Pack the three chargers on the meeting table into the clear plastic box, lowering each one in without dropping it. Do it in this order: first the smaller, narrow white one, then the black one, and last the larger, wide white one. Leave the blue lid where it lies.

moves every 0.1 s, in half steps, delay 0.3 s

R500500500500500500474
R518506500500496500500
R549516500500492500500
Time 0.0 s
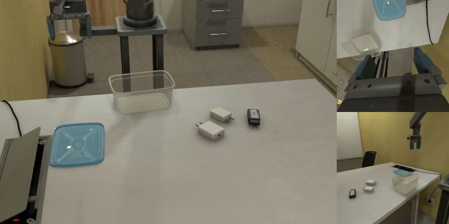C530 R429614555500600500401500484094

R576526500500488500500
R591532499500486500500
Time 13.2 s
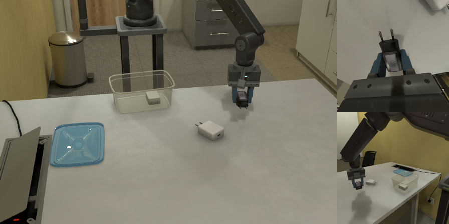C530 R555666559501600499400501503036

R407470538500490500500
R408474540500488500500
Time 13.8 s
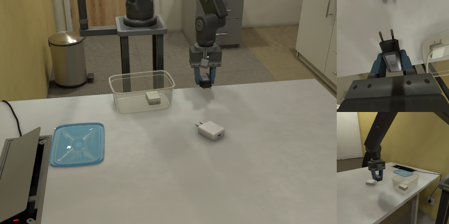C530 R525656571500600499401500490036

R404488540500490500500
R404492540500490500500
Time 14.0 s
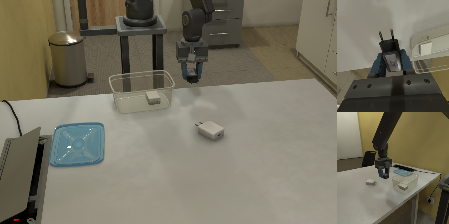C530 R515654575500600500401500486036

R408500540501490502500
R426512531501490502500
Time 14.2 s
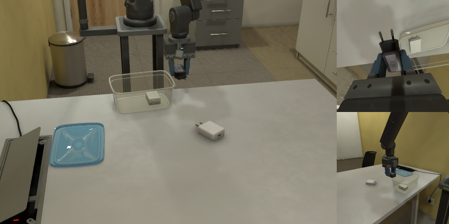C530 R504653579501600500402500482036

R446522523500492500500
R471518513
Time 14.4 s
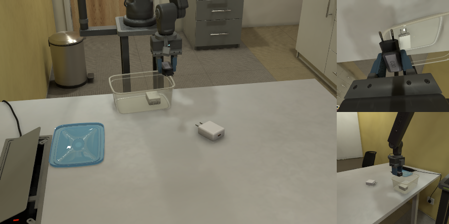C530 R494653583500600500402500479036

hold
hold
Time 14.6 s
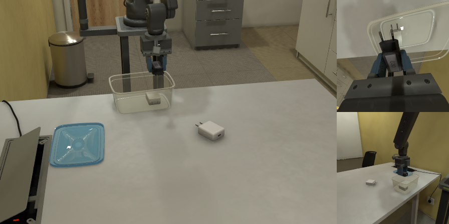C530 R488655586501600500403501476036

hold
hold
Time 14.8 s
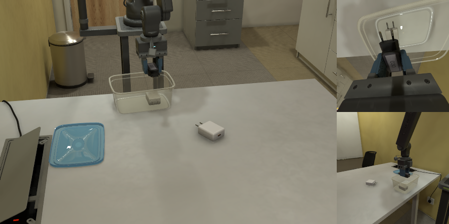C530 R487656586501600500403500475036

R499524498
R499548498
R500560500
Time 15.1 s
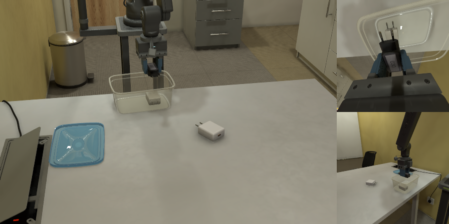C530 R487656586500600500403500475036

R500560500
R500554500
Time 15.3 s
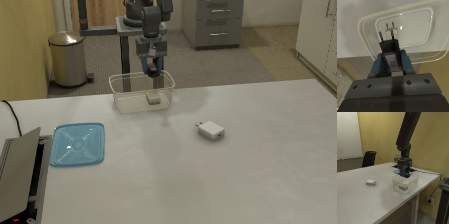C530 R487659586500600500403500475036

R500544500
R500532500
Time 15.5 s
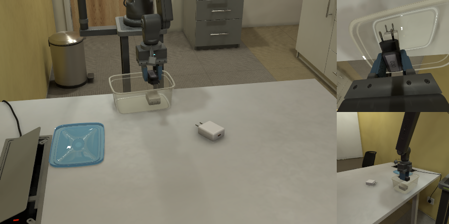C530 R487666586500600500403500475036

R500522500500500500513
R500512500
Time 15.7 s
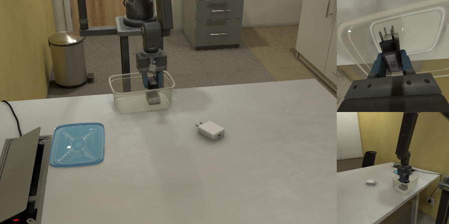C530 R487672586500600500403500475036

hold
hold
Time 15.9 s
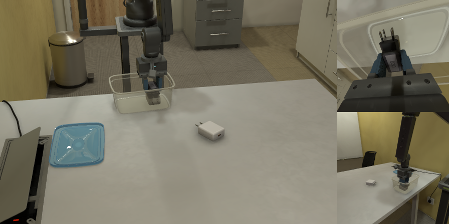C530 R487675586500600500403500475036

hold
hold
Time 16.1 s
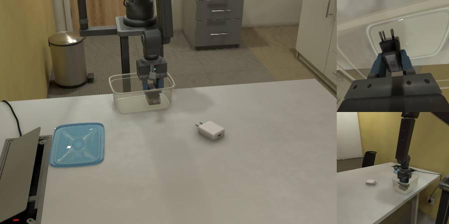C530 R487676586500600500403500475043

hold
hold
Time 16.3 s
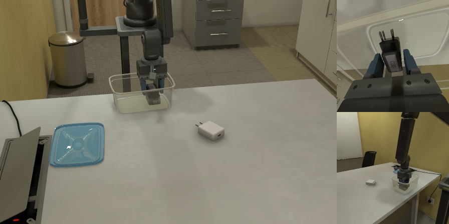C530 R487676586500600500403500475049

R500466500
R503434496500498500531
R519422479500494500500
R537432457500486500500
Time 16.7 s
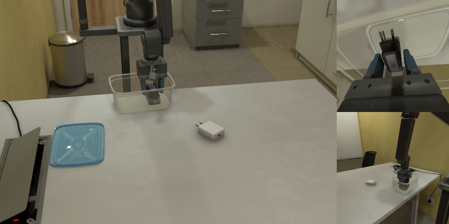C530 R487673586500600500403500475049

R553454435500482500500
R565480420500478500500
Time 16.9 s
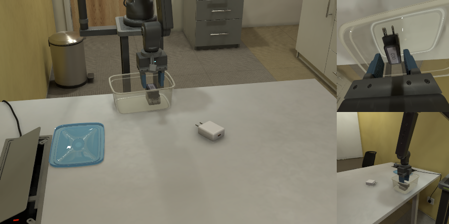C530 R488665585500600500404500473052

R571498415500478500500
R571504415500478500500
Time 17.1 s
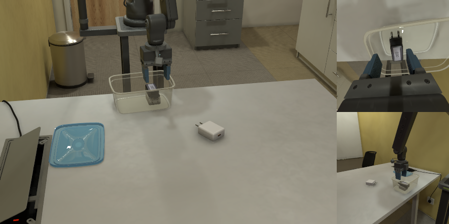C530 R494659578500600500406500467070

R570508416500478500500
R571510415500478500500
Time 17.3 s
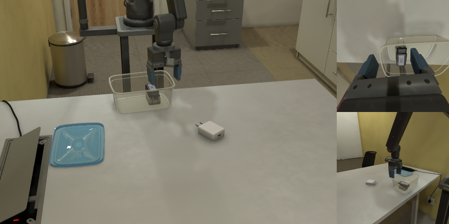C530 R501659569500600500409500459080

R571514415500478500500
R570518416499478498500
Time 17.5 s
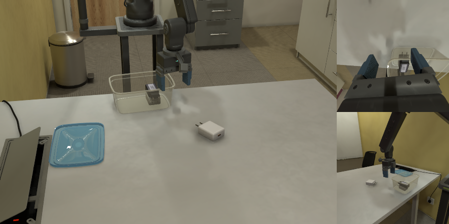C530 R509660560500600500412500452080

R569522414499478498500
R566526418497480499500
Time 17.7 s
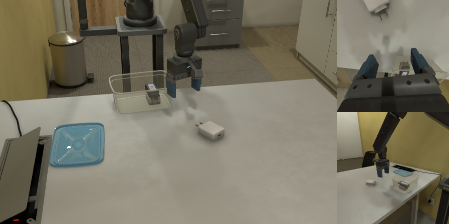C530 R517661551500600501417500445080

R555530432497482499500
R542532450500486500500
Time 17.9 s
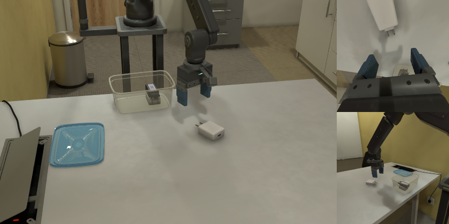C530 R524663542500600501421501438080

R524522472500492500500
R508508489
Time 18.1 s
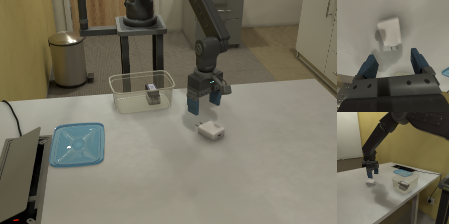C530 R530666534500600500426500433080

hold
hold
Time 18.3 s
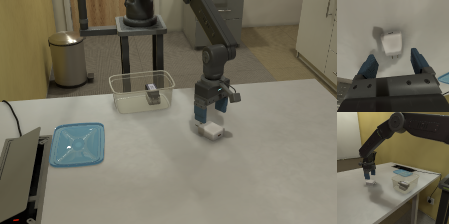C530 R533669531499600501428500430080

R500520500499504498500
R498542501499508498500
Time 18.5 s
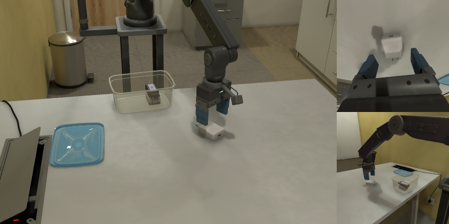C530 R533669531500600501428500430080

R498552501500508500500
R500546500500506500492
R500538500500504500500
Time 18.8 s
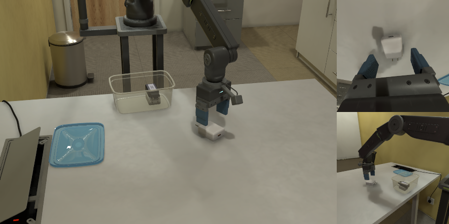C530 R533672531500600500427500432080

R500528500
R498514501
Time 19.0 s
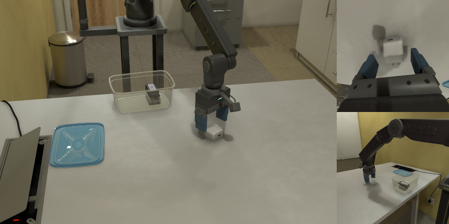C530 R533677531500600500425500434080

hold
R500500500
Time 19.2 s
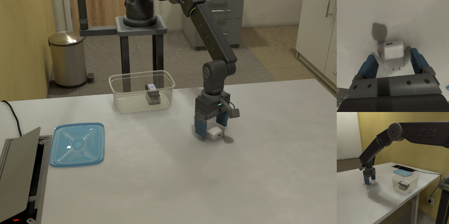C530 R533681531500600500424500435080

R500500500500500500470
hold
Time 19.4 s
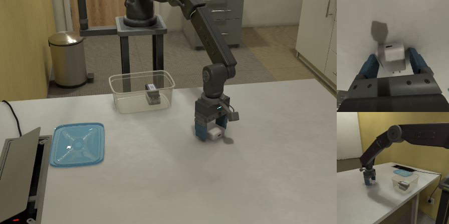C530 R533682531500600500424500435072

R500500500
hold
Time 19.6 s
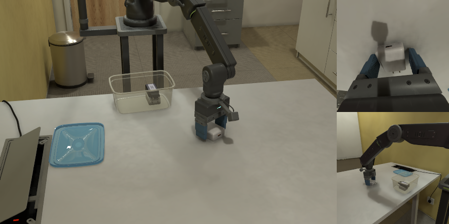C530 R533682531500600500424500435068

hold
hold
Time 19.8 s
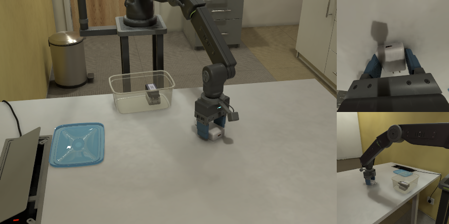C530 R533682531500600500424500435054

R500478500500502500500
R495452503500504500500
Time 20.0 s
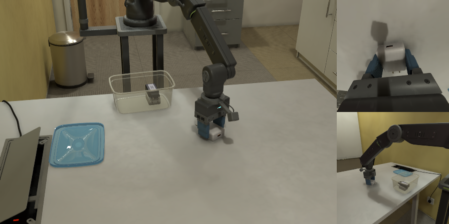C530 R533682531500600500424500435053

R480430514498508501500
R461422529500512500500
R442426540500516500500
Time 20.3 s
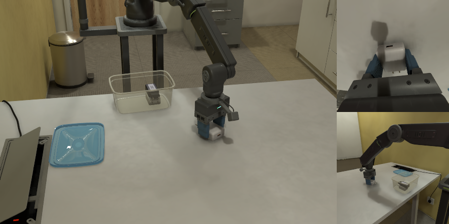C530 R533679531500600500424500435053

R430438548501516502500
R425450556501516502500
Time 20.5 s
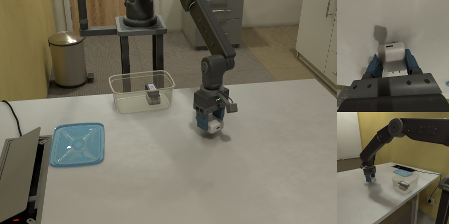C530 R530672533500600499422500438053

R420456558502516499500
R416464560502516499500
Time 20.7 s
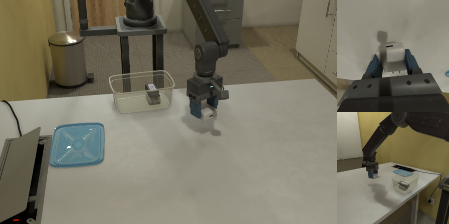C530 R523664538500600499418500443053

R416470560501516502500
R415474563501516502500
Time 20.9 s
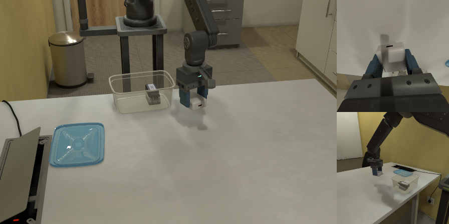C530 R515659544500600499415500448053

R415478563500516500500
R413484564500516500500
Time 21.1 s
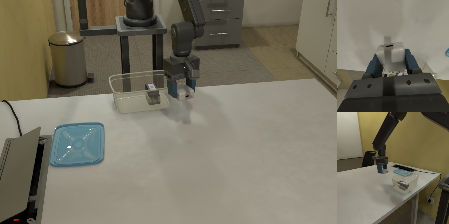C530 R506655550501600500412500453053

R413490562501516502500
R414498561503516501500
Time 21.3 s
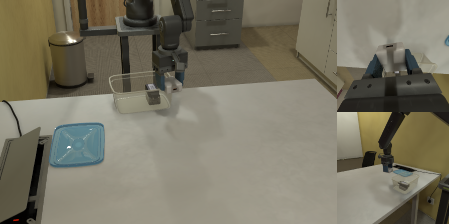C530 R497653557500600500409500458053

R418506559502514499500
R433518549500512500500
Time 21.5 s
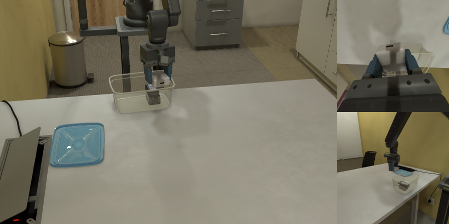C530 R488651563500600499407500464053

R451526536501510502500
R474520520501506502500
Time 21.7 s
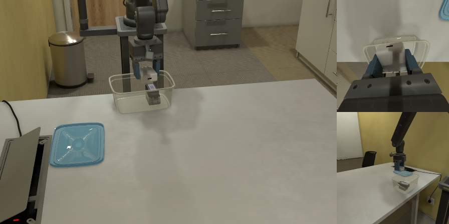C530 R479651570501600500405500469053

hold
hold
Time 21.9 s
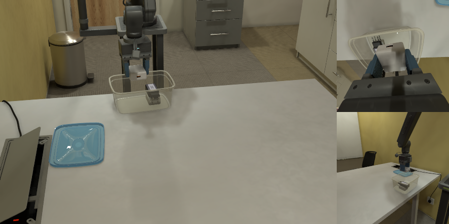C530 R472654575501600500404501473053

hold
hold
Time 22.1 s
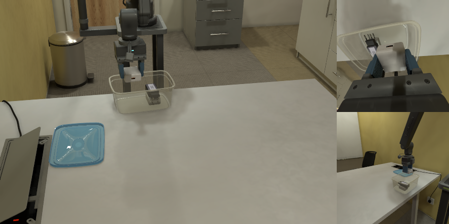C530 R470655576500600500403500475053

R499530498
R499560498
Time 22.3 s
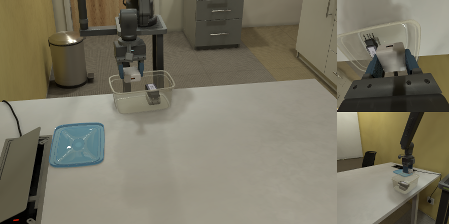C530 R470655576500600500403500475053

R500578500
R501580502
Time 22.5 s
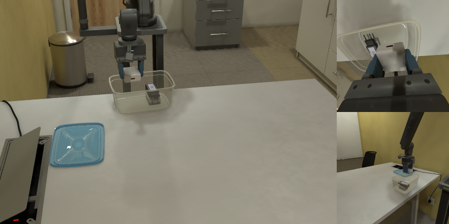C530 R470658576500600500403500475053

R501572502500498500500
R500560500
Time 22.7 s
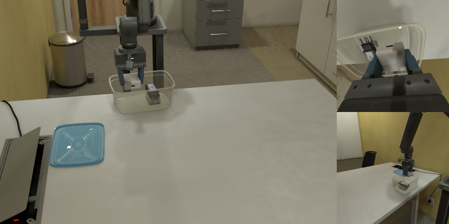C530 R470666576500600500403500475053

R500544500
R500532500498500501512
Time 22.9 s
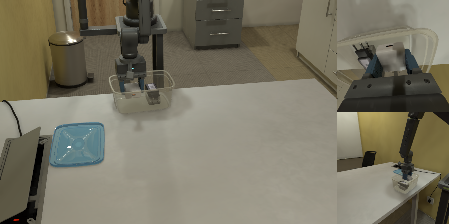C530 R470674576500600500403500474053

R500516500
R500504500500500500500
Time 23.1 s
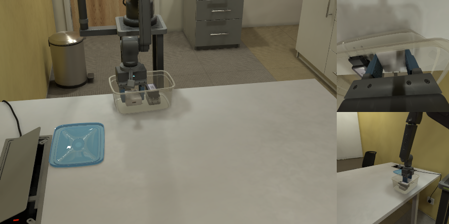C530 R470679576500600501403500474053

hold
hold
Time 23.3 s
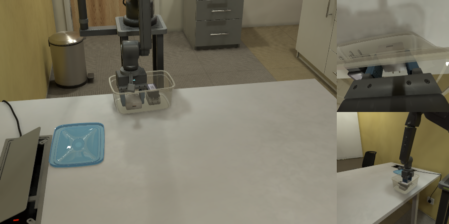C530 R470681576500600500403500474054

hold
hold
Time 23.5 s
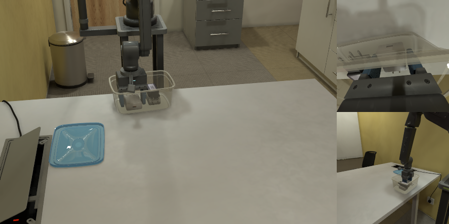C530 R470681576500600500403500474065

hold
R500472500
R500442500
R500420500
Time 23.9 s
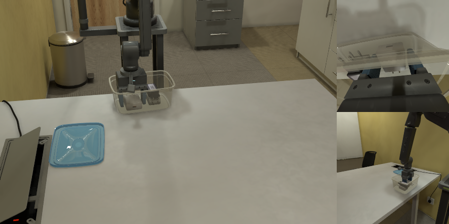C530 R470681576500600500403500474065

R500410500
R500404500
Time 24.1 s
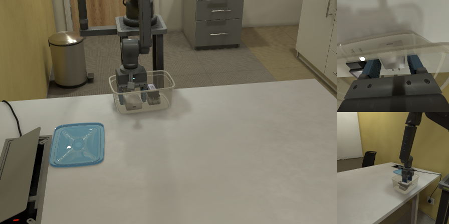C530 R470675576500600500403500474065

R500402500500500500529
R500404500
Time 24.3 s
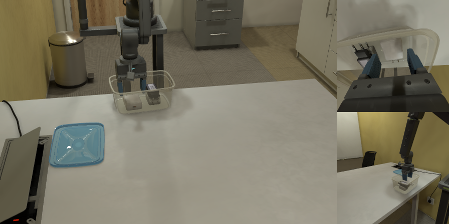C530 R470666576500600500403500474065

R500406500
R500420500
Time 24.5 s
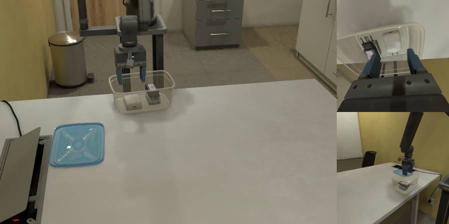C530 R470655576500600499403500474065

R500438500
R500466500
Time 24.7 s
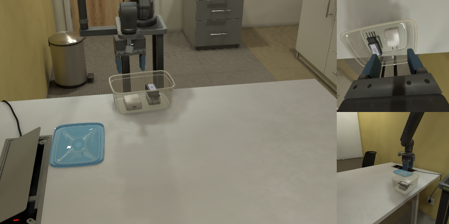C530 R470645576500600499403500474065

R500488500
hold
